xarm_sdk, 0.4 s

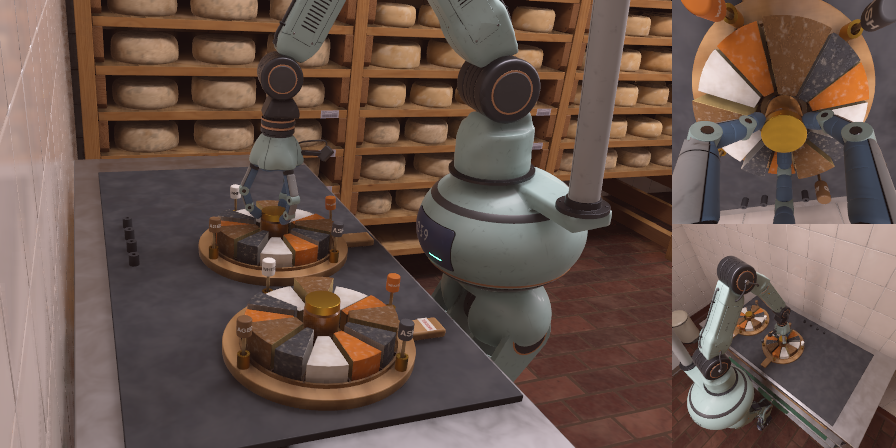R 385 -45 894, 0 0 -100, 66 75 0, 45, tips 0 -31 145, 27 15 146, -26 15 145. Base. Camera 699 1046 1359, -34 -85 -39, -94 34 8
arm.set_servo_cartesian([385.4, -45.1, 894.3, -180.0, -0.3, 138.6])
arm.set_gripper_position(271)
arm.move_thumb(0.0, -31.1, 145.3)
arm.move_index(26.8, 15.4, 145.6)
arm.move_middle(-25.7, 15.3, 145.2)
base.move(0.0, 0.0, 0.0)

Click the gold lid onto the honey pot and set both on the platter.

arm.set_servo_cartesian([382.5, -44.6, 922.2, -180.0, -0.3, 138.5])
arm.set_gripper_position(329)
arm.move_thumb(0.0, -36.1, 145.5)
arm.move_index(30.6, 17.7, 145.9)
arm.move_middle(-30.3, 17.7, 145.5)
base.move(0.0, 0.2, 0.0)
